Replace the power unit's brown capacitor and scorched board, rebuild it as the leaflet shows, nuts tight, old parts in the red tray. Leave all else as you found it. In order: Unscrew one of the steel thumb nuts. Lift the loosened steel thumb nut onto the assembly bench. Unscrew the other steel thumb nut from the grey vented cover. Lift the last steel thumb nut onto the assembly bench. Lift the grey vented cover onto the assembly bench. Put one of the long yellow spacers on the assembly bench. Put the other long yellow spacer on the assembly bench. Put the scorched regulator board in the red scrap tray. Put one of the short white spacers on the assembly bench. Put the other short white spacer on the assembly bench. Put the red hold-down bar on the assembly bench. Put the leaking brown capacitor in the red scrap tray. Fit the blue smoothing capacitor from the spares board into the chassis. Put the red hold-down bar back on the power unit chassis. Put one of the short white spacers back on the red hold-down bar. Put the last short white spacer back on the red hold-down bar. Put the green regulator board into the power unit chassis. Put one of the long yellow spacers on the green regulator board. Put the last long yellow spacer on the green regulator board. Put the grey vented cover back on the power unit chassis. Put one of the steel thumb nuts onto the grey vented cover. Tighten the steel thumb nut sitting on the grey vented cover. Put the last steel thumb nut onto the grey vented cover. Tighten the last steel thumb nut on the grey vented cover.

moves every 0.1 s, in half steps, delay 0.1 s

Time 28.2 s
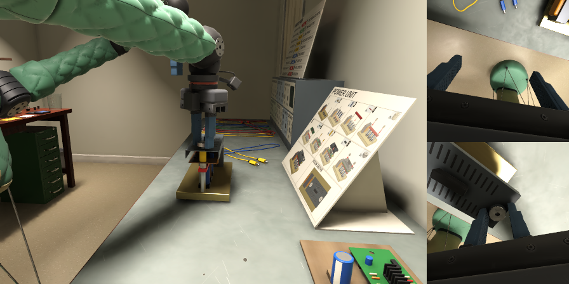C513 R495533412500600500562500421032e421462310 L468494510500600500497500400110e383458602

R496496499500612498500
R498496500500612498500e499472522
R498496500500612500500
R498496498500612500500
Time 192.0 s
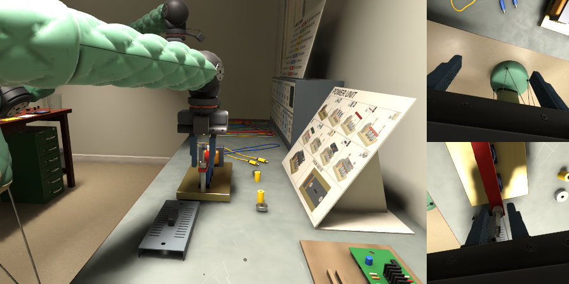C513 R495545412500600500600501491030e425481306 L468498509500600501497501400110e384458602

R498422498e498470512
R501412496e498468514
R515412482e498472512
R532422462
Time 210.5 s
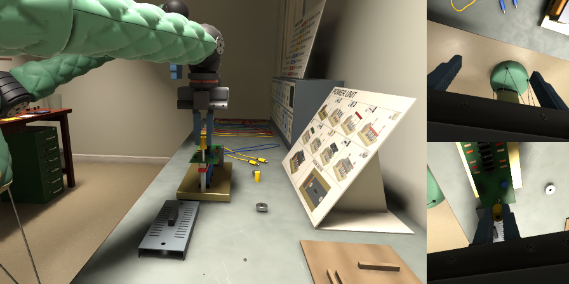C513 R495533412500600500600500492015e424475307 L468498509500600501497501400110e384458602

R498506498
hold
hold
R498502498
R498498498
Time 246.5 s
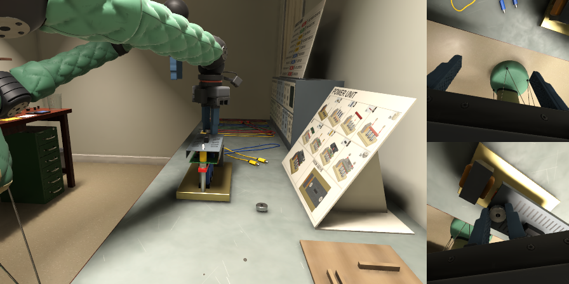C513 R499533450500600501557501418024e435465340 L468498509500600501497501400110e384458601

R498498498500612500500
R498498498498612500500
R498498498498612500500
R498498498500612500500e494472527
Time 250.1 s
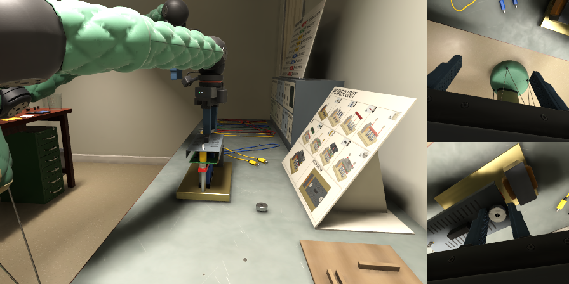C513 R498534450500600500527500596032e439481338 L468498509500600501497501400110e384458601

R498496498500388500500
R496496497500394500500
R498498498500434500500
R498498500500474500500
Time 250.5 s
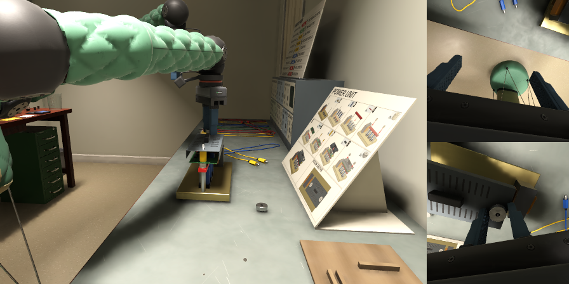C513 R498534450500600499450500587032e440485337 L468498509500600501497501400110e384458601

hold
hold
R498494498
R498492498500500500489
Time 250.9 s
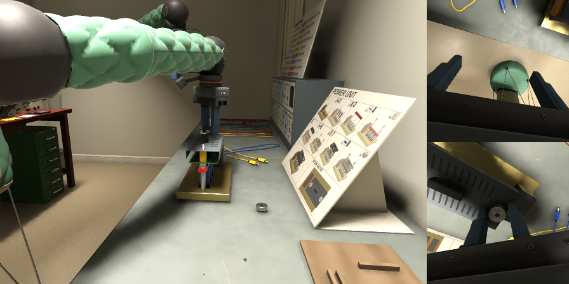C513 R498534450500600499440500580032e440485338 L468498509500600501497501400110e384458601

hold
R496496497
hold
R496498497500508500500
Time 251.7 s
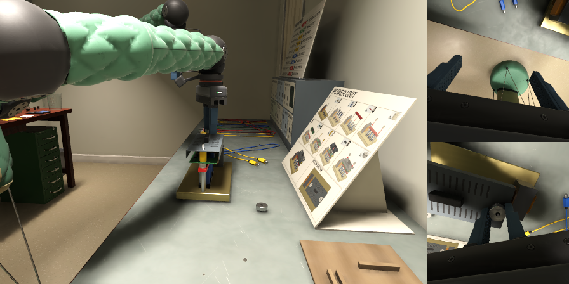C513 R499533450500600500477500597024e440482337 L468498509500600501497501400110e384458601

R496498497500614500500e502488514
R496498499500614500500
R496498499500612500500
R496498499500614500500e500484514
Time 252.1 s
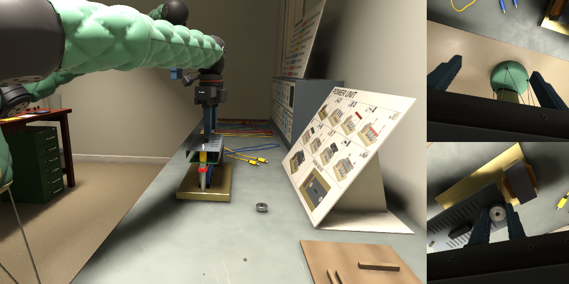C513 R499533450500600500547500588024e439479338 L468498509500600501497501400110e384458601

R496498499500612500500
R496498499500612500500
R498498500500614500500
R498498500500614500500e499482518
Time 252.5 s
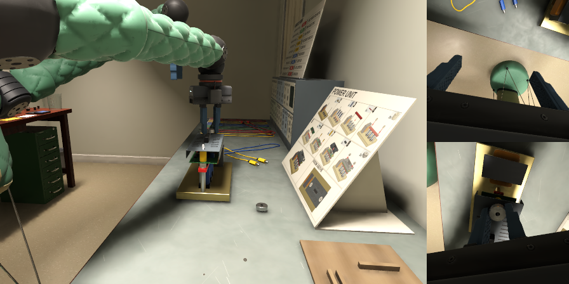C513 R498533450500600500599500515024e438473338 L468498509500600501497501400110e384458601

R498498500500612500500
R498498500498612500500
R498498500498612500500
R498498500500612498500e497478518
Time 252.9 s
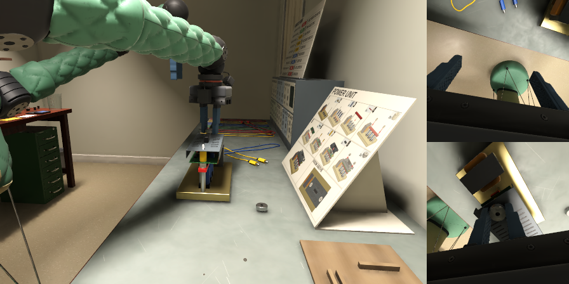C513 R498533450499600499579500439024e436467340 L468498509500600501497501400110e384458601

R498498500500614498500
R500498500500612498500
R500498500500610498500
R500498500498612498500e495472523
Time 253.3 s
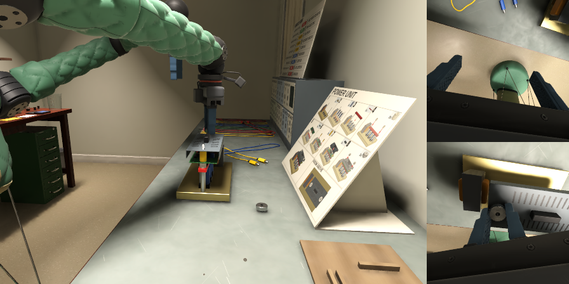C513 R498533450499600500518500402024e434462341 L468498509500600501497501400110e384458601

R500498498498610500500
R498498498500610500500
R498498498500612498500e492470527
R498498498500612498500
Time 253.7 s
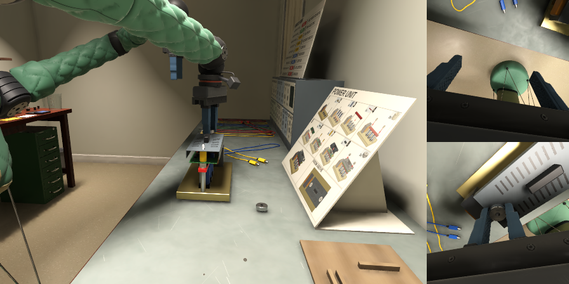C513 R498534450499600500441499419024e432455344 L468498509500600501497501400110e384458601

R498498498498610500500
R498498498500604500510
R498498498500568500508
hold
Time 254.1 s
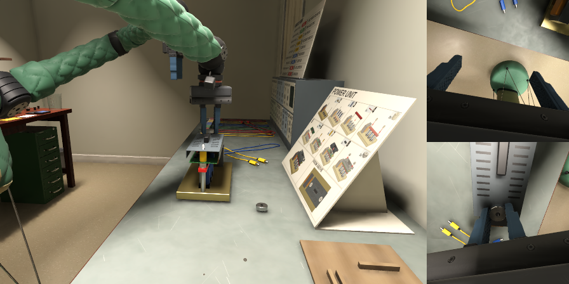C513 R498534450500600500401500487024e428446348 L468498509500600501497501400110e384458601

R498498498500504500500
hold
hold
R496494497500492500500
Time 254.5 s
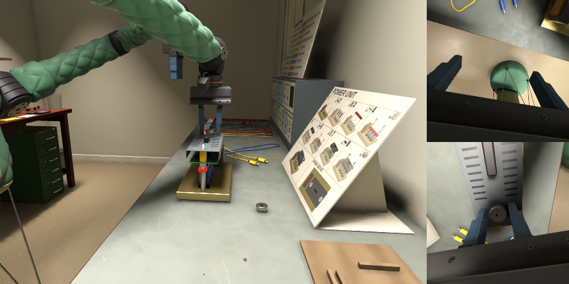C513 R498534450499600500400499498034e428445349 L468498509500600501497501400110e384458601

R496496497500454500500
R498496498500412500500e521540495
R498498498500390500500
R498498498500388500500
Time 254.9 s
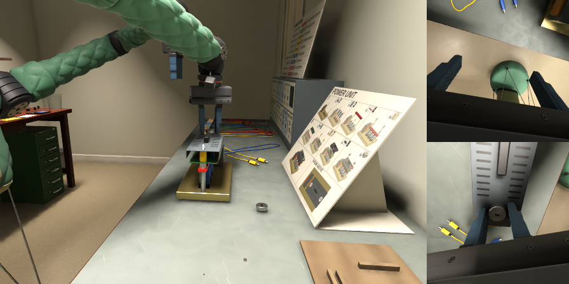C513 R498533450499600500410499457032e430450346 L468498509500600501497501400110e384458601

R498498498500388500500
R498496498500390500500
R496496499502390500500e521546497
R496498499502388500500
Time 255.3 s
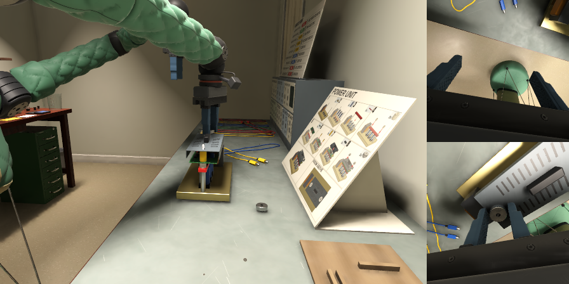C513 R499534450499600499460499408032e433457343 L468498509500600501497501400110e384458601

R498498498500388500500
R498498498500386500500
R498498498500386500500e516540502
R498498498502388500500
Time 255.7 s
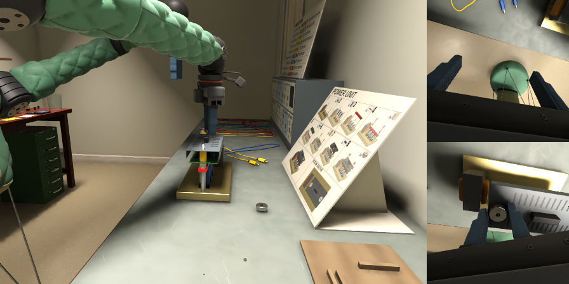C513 R498534450500600499540500408032e435464341 L468498509500600501497501400110e384458601

R498496498502388500500
R496496497500390500500
R496498499500388500500e513534508
R498498500500388500500
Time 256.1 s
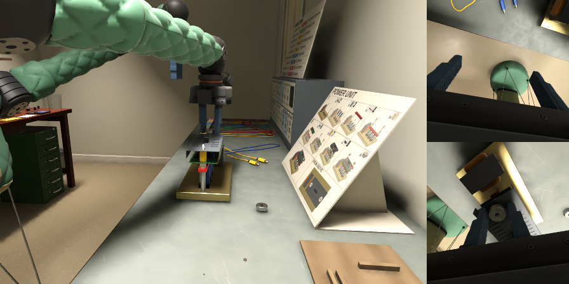C513 R498534450500600499597500476032e437472339 L468498509500600501497501400110e384458601

R498496500500388500500
R498498498500390500500
R498496498500390500500e511532508
R498498498500386502500
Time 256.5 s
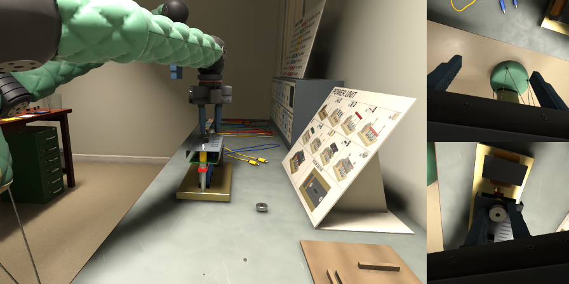C513 R498533450500600499589500545032e438476338 L468498509500600501497501400110e384458601

R496496499500386500500e509526509
R496498499500388500500
R498496498502388500500
R498498498500388502500
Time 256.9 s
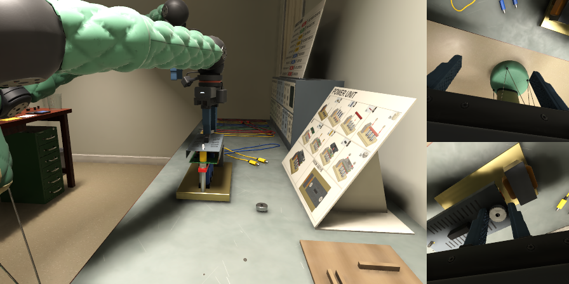C513 R498534450500600499527501596032e439480338 L468498509500600501497501400110e384458601

R498498498500386500500e509524509
R498498500500396500500
R498496498500434500500
R496498497500474500500
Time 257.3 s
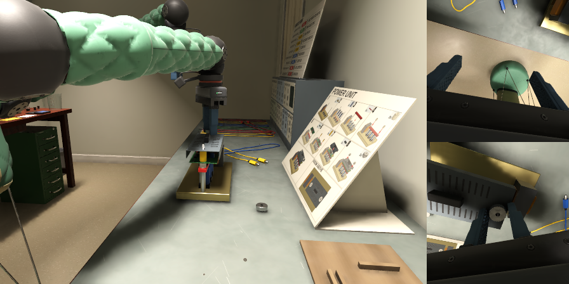C513 R498534450500600500444500583032e440485337 L468498509500600501497501400110e384458601

hold
hold
R498496498
R498494498500500500489
hold
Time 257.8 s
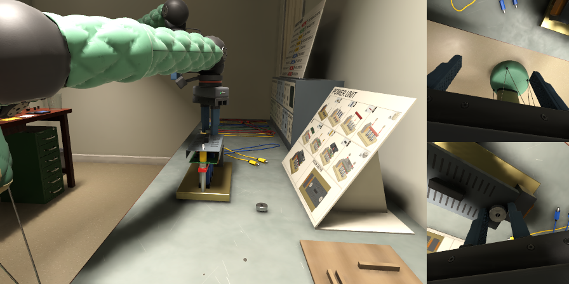C513 R498534450500600500440500580032e440485337 L468498509500600501497501400110e384458601

hold
hold
R498498498500508500500
R498498498500546500500
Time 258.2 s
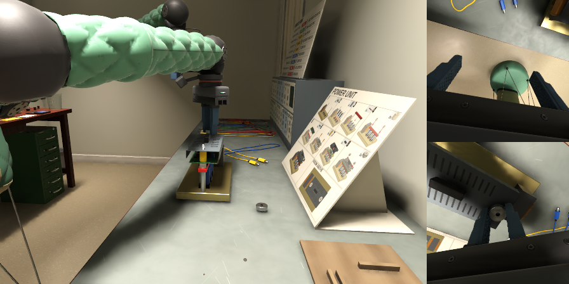C513 R498533450500600500440500580024e440485337 L468498509500600501497501400110e384458601

R498498498500588500500
R498498498500608498500e501490510
R498498498500612498500
R498498498500610500500e500486512
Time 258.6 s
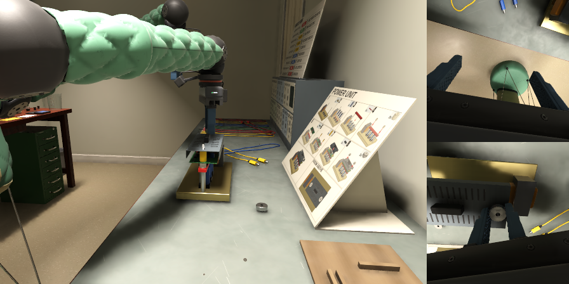C513 R498533450500600500498500600024e440482337 L468498509500600501497501400110e384458601

R498498498500612500500
R498498498500612500500
R498498498500610498500
R498498498498612498500e500482516
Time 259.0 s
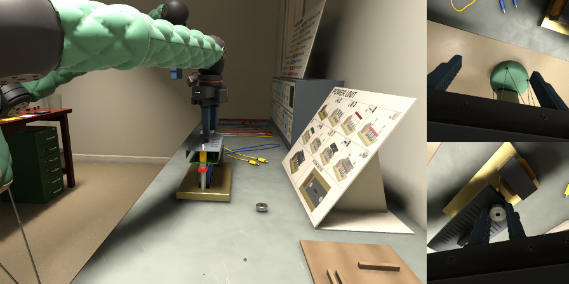C513 R498534450500600500565500576024e439479338 L468498509500600501497501400110e384458601

R498498498500612500500
R498498500500610500500
R498498498500612500500e500482516
R498498500500612500500
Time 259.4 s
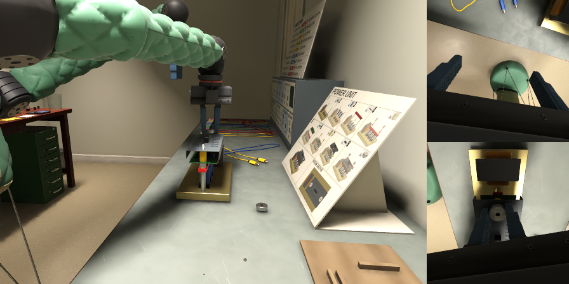C513 R498534450500600500600500505024e438474338 L468498509500600501497501400110e384458601

R498498498498614498500
R498498498498610498500
R498498498500612500500e497478520
R498498498500612500500
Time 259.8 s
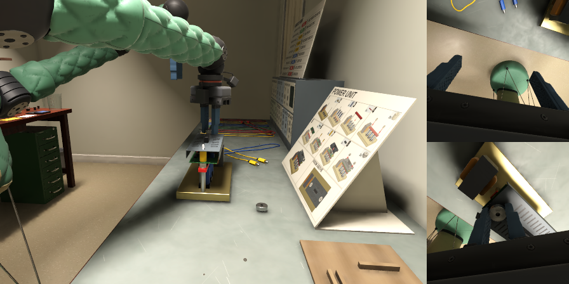C513 R498534450500600499572500431024e436468340 L468498509500600501497501400110e384458601

R498498498500614498500
R498498498498612498500
R498498498498612500500e496474524
R498498500500612500500
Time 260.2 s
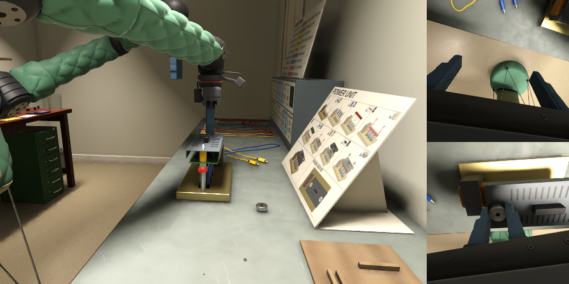C513 R498534450500600500488500401024e433459342 L468498509500600501497501400110e384458601

R498498498500610498500
R498498498498612498500e494472529
R498498498498614500500
R498498498500614500500
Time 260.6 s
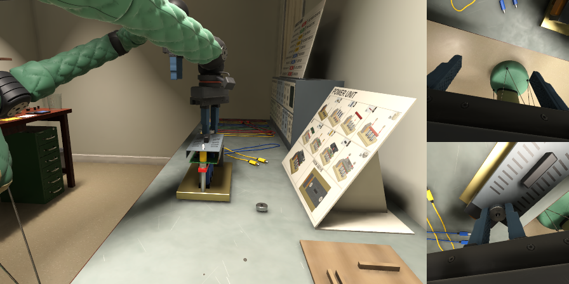C513 R498534450500600500419500441024e431451346 L468498509500600501497501400110e384458601

R498498498500604500508e493470533
R498498498500566500500
hold
R498496498
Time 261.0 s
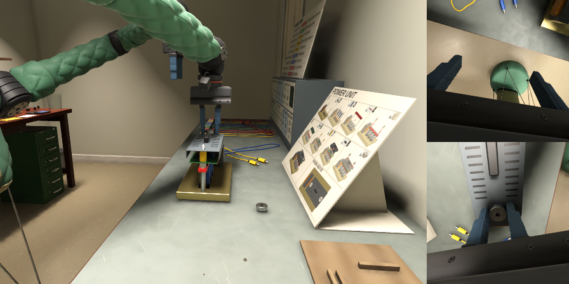C513 R498534450500600500400500496032e428445349 L468497509500600501497501400110e384458601

R498494498498492500500
R496494497500454500500
R496496499500414500500
R498498498500392500500
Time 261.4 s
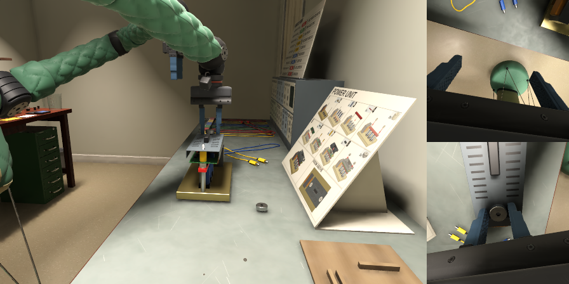C513 R498534450500600500401499484032e429447348 L468498509500600501497501400110e384458601

R498498498500388500500
R498498498502390500500
R496498497502388500500e521548495
R496498497500388500500
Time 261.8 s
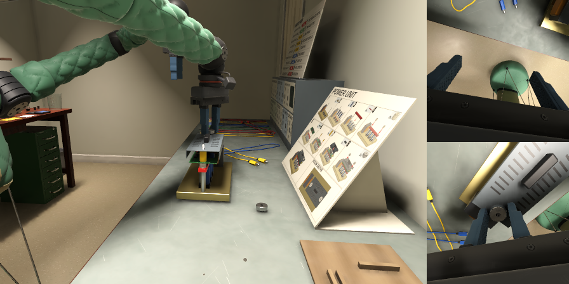C513 R499534450499600500451500413032e433457343 L468498509500600501497501400110e384458601

R496496499500386500500
R498496500500390500500
R498498498500390500500e516542502
R498498498500390500500
